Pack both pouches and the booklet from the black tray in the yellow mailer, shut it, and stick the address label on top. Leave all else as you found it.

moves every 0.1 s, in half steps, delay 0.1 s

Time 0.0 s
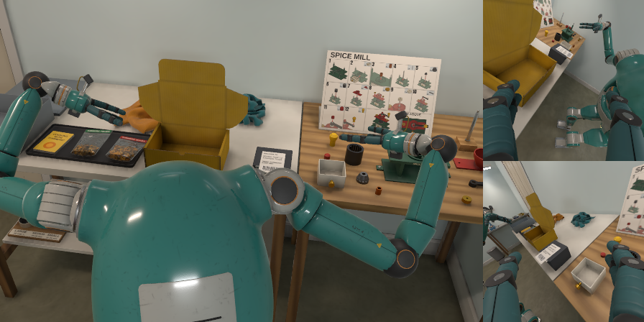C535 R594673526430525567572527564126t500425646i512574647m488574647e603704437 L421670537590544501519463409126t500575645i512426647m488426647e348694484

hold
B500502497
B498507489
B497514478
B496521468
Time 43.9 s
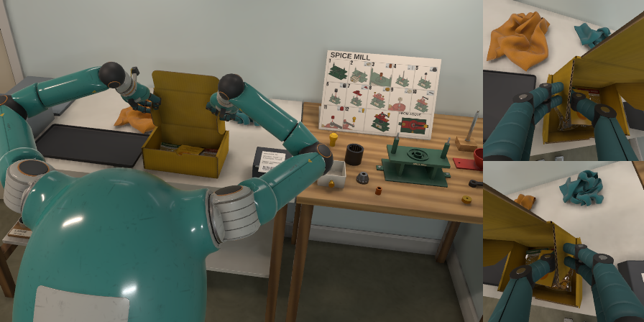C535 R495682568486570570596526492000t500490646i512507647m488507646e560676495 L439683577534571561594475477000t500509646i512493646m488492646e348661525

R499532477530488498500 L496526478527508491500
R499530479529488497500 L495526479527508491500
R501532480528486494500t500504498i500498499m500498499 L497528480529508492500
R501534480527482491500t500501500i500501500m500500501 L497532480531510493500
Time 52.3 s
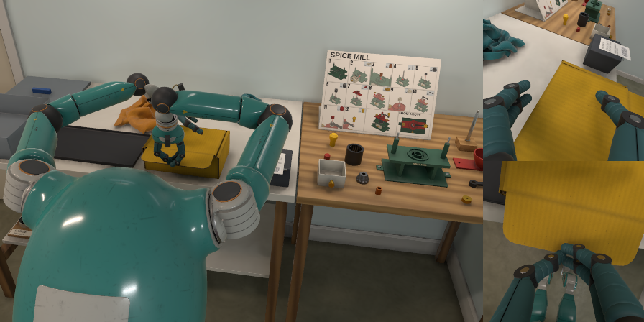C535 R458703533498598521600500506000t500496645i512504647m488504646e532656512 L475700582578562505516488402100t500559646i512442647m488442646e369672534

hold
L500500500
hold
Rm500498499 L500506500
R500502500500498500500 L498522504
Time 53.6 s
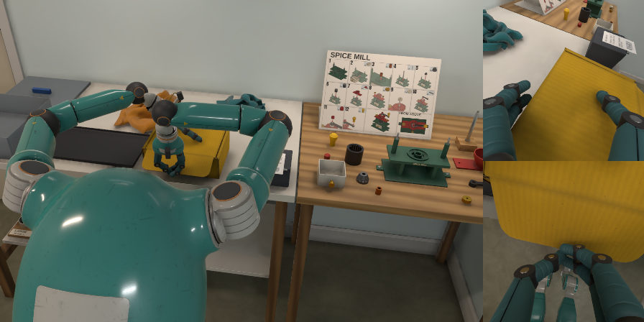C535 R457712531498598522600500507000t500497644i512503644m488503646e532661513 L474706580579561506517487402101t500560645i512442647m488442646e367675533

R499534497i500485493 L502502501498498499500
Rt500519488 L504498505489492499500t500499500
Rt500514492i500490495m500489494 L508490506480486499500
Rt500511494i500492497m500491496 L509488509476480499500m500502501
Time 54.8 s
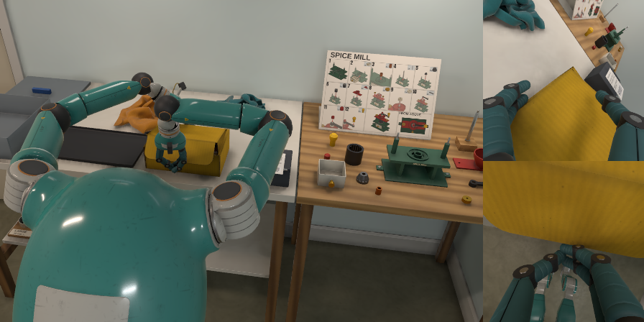C535 R459710537498598521600500507000t500495644i512503645m488504646e532661513 L477701588579562506547446431102t500559645i512442647m488438645e375671535

R506472532500500500500 L506496505480484499500m500510502
R507476535m500499500 L504498502489490499500m500509502
R506482537i500501501
R506490537 Lm500505501
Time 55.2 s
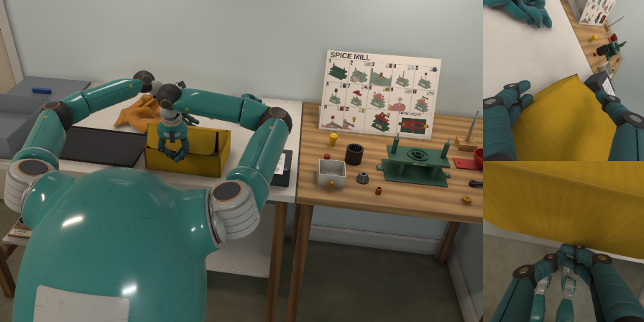C535 R460705543499598520600500507000t500496644i512504645m488504646e532658512 L478700589579562506552438441099t500559645i512442647m488445647e377670535

R504496531 L502500496502500501500
R503498520 L499502493508506502500m500502501
L499504488515512501500
L496506487520516501500m500501500e484502496
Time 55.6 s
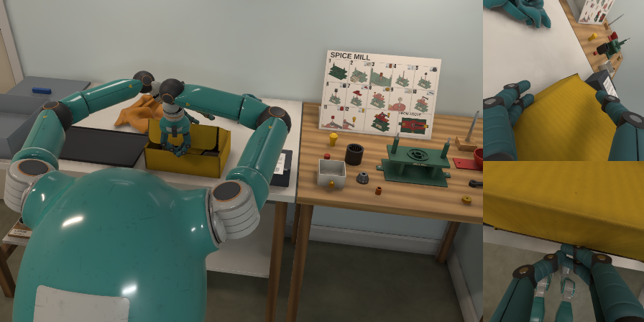C535 R461704548498598521600500507000t500496644i512504646m488504646e531658513 L478700588578562506551441437098t500559645i512442647m488445647e376670535

L496506487520516501500m500501500e484500496
L496506487517514502500m500500499
L497508489517514502500m500499500
L495508488520514501500m500499500
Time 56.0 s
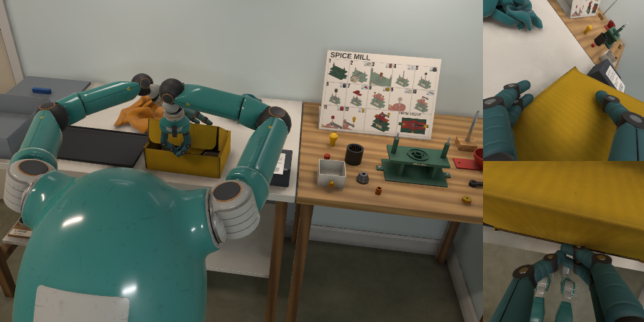C535 R461704548498598521600500507000t500496644i512504646m488504646e531658513 L477701586579562506545450426099t500559645i512442647m488445647e374671535

L495510488520516501500
L494510490519516503500m500499500
L494514490514512503500
Lt500501500m500499500
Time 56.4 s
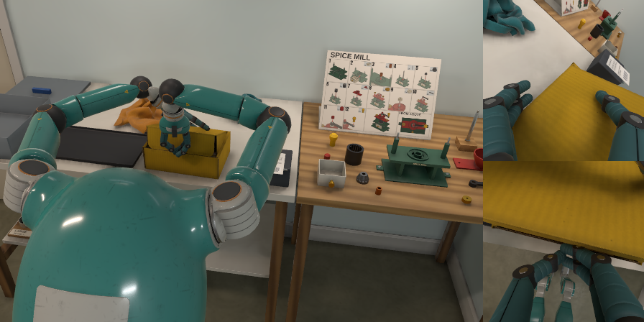C535 R461704548498598521600500507000t500495644i512503646m488504646e531658513 L477702584579561506536462415099t500559645i512442647m488443647e372672534

L496506498504504502500t500501500
Lm500499500
hold
L499506497
Lt500501500
R497492489
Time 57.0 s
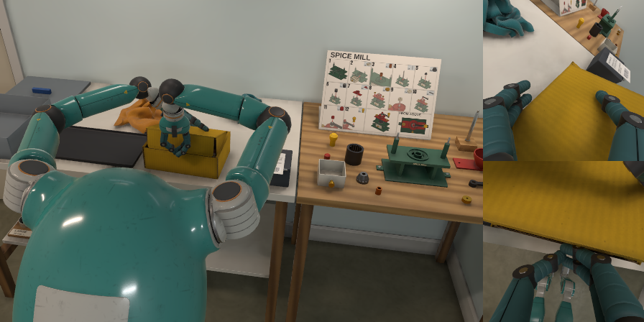C535 R461704548498598521600500507000t500495644i512503646m488504646e531658513 L476703584579561506535464414100t500559645i512442647m488442647e371672534

R491482470500502500500
R491468452500496504500t500498500i500503500m500502500 L501506498506506501500
R498452443500484509500t500490501i500510501m500509501 L502506496511512501500
R508440441498474512500t500483501i500517501m500515501 L504510497515516501500
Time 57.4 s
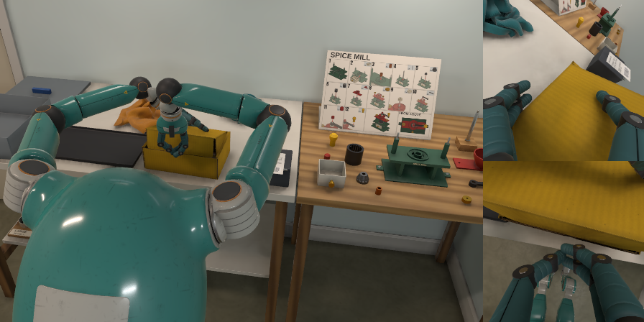C535 R459700543497598521600501508000t500495644i512504646m488504646e532656512 L476703583579561505533465413102t500561645i512442647m488442647e371673534

R511438443499468515500t500483501i500517501m500516501 L505510498519518503500
R513440448501466516500i500511500 L504512500519518503500t500498501
R516442452501468516500t500495500i500505500 L504512500520516501500
R518444456502468517500t500499500e550490469 L504514497520514501500
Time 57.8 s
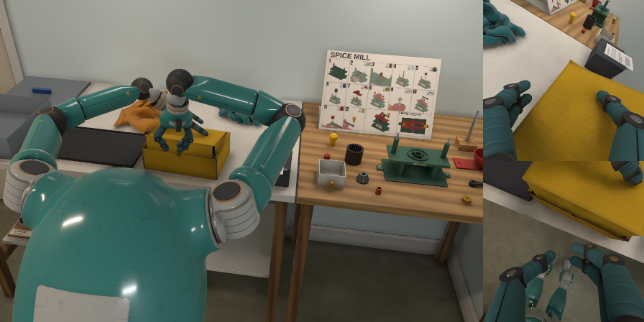C535 R461689532485597520596510526022t500479645i512519647m488517647e541653507 L477704583579561503524474407102t500561645i512442647m488442647e373674534

R523448460505468516500e554492465 L504512500520514501500t500498500
R527450465509470518500 L504512500519514503500t500498500
R530454468510470519500t500501500i500499500 L504514500519514503500
R534458473513470518500 L504510502515512501500t500498500
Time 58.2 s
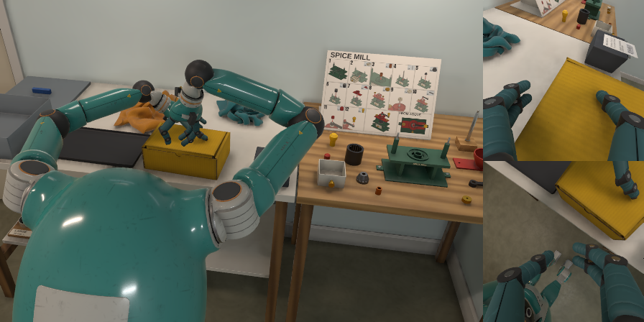C535 R465676521466592518584521551028t500477645i512522647m488521647e552652500 L479706582579561503513488402101t500560646i512442647m488442647e373676534

R541462478514472516500
R544468484517474515500 L498492504
R548472489521476515500 L499470506t500498500
R555480494525478513500 L486450506t500499500
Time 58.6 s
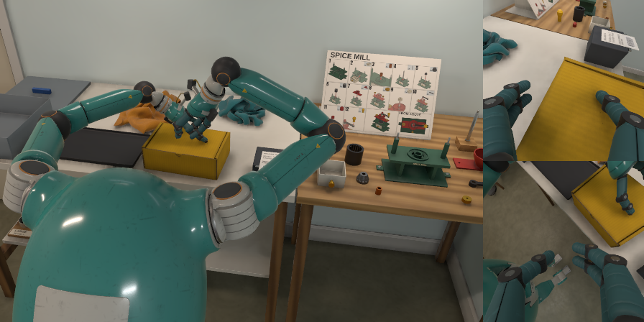C535 R472668517453586519570523568026t500478645i512521647m488521647e564655490 L479707582579561503508494401100t500559646i512442647m488442647e374677535

R559488499527478509500 L463446501t500501500
R562496503528480508500 L437456496
R565504509531482505500e549518406 L415468494
R562510512530484502500e541508404 L412480493
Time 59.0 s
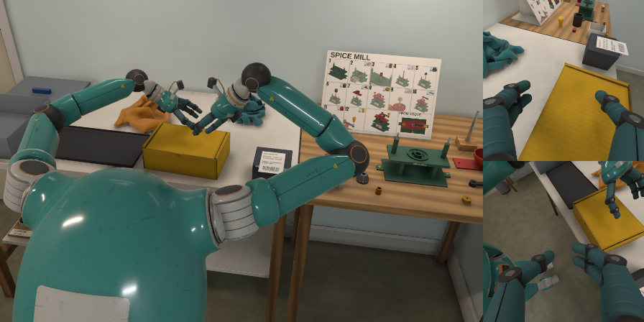C535 R484664516442577526556514582026t500478645i512521647m488521647e576660473 L474697583579561503508495400099t500558646i512442647m488442647e368672534

R555514511526488498500e531494406 L420482490e438486477
R551518511524490497500e522484410 L428484492
R548522511525492495500e514506433 L429484493
R548526511524492492500e513552466 L429486493
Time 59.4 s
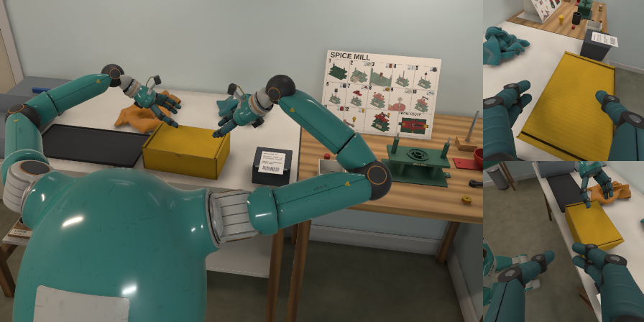C535 R497666518438570537546494589026t500478645i512521647m488521647e583660453 L454692582579561504508495400100t500559646i512442647m488442647e354669529

R550528512524494492500 L427484494
R556536513528494490500 L416482493
R559542512531494487500 L406480490
R559544512532496483500 L402480490
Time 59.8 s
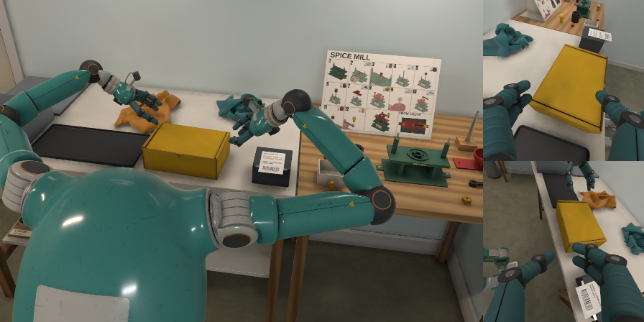C535 R508672521440565546540474588026t500478645i512521647m488521647e585674446 L438688580579561504509495401100t500559646i512442647m488442647e343668522

R557546511531498480500 L406480490
R554550508529496479500 L419482492
R552552504529496479500 L437486495
R550552503530498477500 L468494497
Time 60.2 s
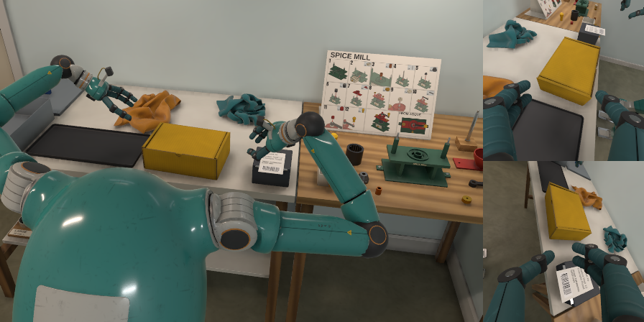C535 R519681523446561558533452581026t500478645i512521647m488521647e583694439 L420685578579561504509495401100t500559646i512442647m488442647e333665514

R546554502528500476500 L489498499
R545556501526500475500
R541552499526500475500
R535546498523500478500
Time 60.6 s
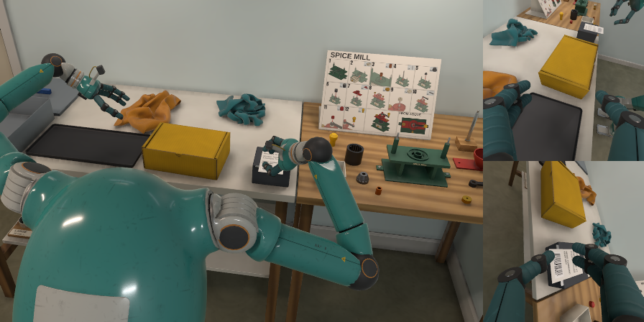C535 R530692524455556569522432570026t500478645i512521647m488521647e578709428 L413683578579561503508495400100t500559646i512442647m488442647e331665512

R528536499516500481500
R516520499
R504506500504500497500
hold
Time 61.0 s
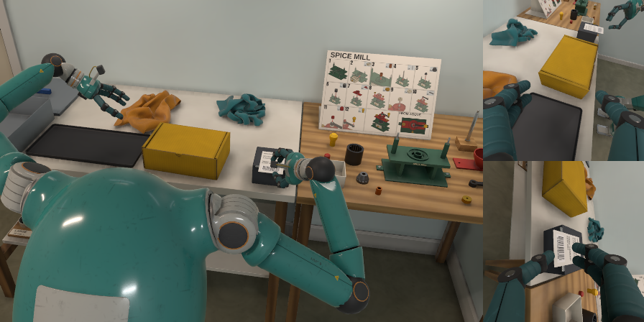C535 R538701524463552577510420559026t500478645i512521647m488521647e573717420 L413683578579561503508495400100t500559646i512442647m488442647e331665512

hold
R496518500
R493534501
R491538504
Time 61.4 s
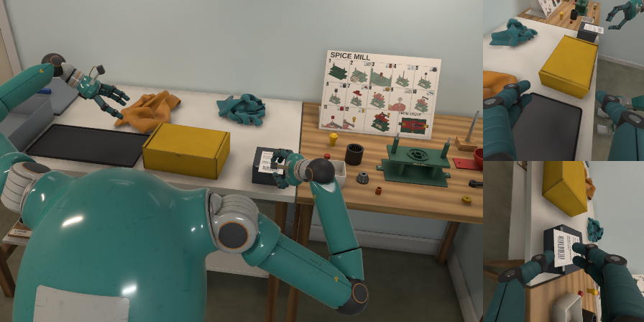C535 R537703524463551578510419558026t500478645i512521647m488521647e572718420 L413683578579561503508495400100t500559646i512442647m488442647e331665512

R492532512
R493520519e494512515
R493506523e501506525
R492500525
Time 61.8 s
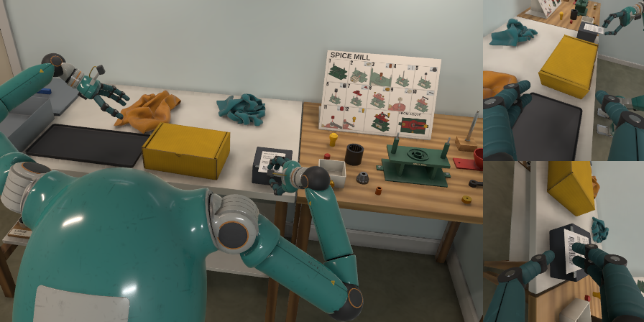C535 R536709525463551577510419558026t500478645i512521647m488521647e569721419 L413683578579561503508495400100t500559646i512442647m488442647e331665513

R494500524
R497500514
hold
hold
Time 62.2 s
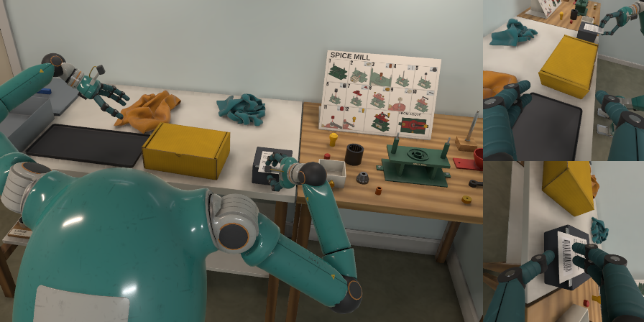C535 R534709530463551577510419558026t500478645i512521647m488521647e570721424 L413683578579561503508495400100t500559646i512442647m488442647e331665513

Rt500504500i500496500m500495500
Ri500495500m500494500
Rt500504500i500495500
Rt500504500i500495500m500494500
Rt500504500i500495500m500494500
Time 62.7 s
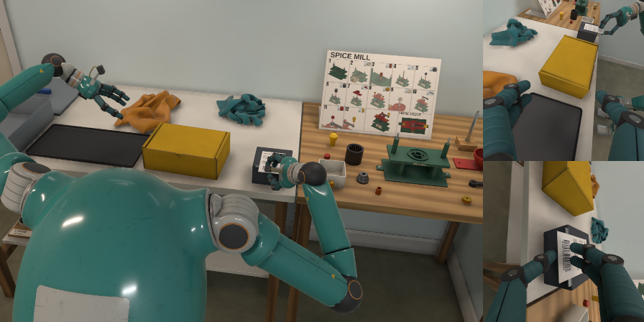C535 R534709531463551577510419558018t500481645i512517647m488517647e570721424 L413683578579561503508495400100t500559646i512442647m488442647e331665513

Rt500504500i500495500m500494500
Rt500504500i500495500m500494499
Rt500504500i500495500m500494499
Rt500502500i500495500m500499499
